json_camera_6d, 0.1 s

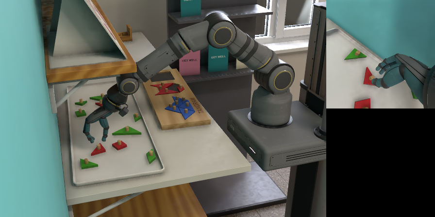R -209 96 1367, 3 90 44, -100 3 0, 23, tips 12 22 105, 20 57 106, 5 57 105. Base. Camera 736, -3 -90 -44
{"arm": {"position": [-0.209, 0.096, 1.367], "rotation": [0.008, 0.438, -0.899, -1.000, 0.026, 0.004], "gripper": 0.023, "thumb": [0.012, 0.022, 0.105], "index": [0.020, 0.057, 0.106], "middle": [0.005, 0.057, 0.105]}, "base": [0.000, 0.000, 0.000]}

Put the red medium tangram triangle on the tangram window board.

{"arm": {"position": [-0.207, 0.109, 1.376], "rotation": [0.000, 0.446, -0.895, -1.000, 0.026, 0.013], "gripper": 0.010, "thumb": [0.012, 0.028, 0.105], "index": [0.020, 0.050, 0.106], "middle": [0.005, 0.052, 0.105]}, "base": [0.000, 0.000, 0.000]}
